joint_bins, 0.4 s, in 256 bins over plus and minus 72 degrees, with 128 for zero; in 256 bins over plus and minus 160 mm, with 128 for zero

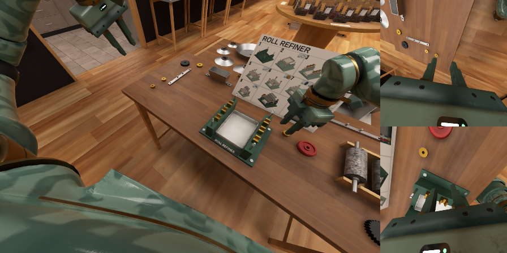R joints 94 37 -85 94 -130 112 86, 523 -182 953, -1 1 -100, -91 -41 0, 34. L joints 89 70 -45 113 141 -140 -13, 462 378 1144, 36 0 -93, -90 26 -34, 34. Torso joints 294. Base. Camera 150 29 1318, 53 23 -82, 40 -92 0

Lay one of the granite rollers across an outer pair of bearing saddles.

133 148 121 126 135 122 76 78 128 128 128 128 128 128 128 78 128 128 128 128
